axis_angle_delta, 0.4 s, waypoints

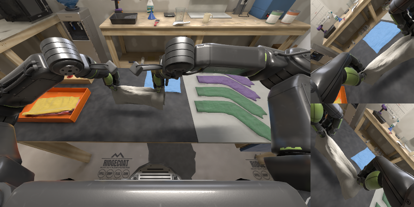R 428 -12 178, 1 1 -100, 96 29 1, 0, tips 15 37 125, 21 50 125, 4 47 125, -13 47 122, -28 49 110. L 432 173 177, 1 -1 -100, -98 20 -1, 0, tips 16 -44 123, 21 -57 126, 4 -54 125, -12 -50 122, -28 -52 109. Base. Head 0 52. Camera 97 -4 495, 61 0 -79, 0 -100 0

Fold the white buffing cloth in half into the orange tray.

right position: 0.0 0.2 0.0; rotation: -0.88 0.09 0.47 0.2; thumb: 0.1 1.3 -0.4; index: -0.1 -0.8 -0.3; middle: 0.1 -0.2 -0.1; ring: 0.0 0.1 0.0; little: 0.0 0.0 0.0
left position: 0.0 0.3 0.0; rotation: -0.67 -0.16 0.72 0.1; thumb: 0.0 -0.6 -0.2; index: 0.0 0.7 -0.2; middle: 0.0 0.1 0.0; ring: 0.0 -0.1 0.0; little: 0.0 0.0 0.0
base: -0.1 5.7 -0.1
head: 0.1 0.0
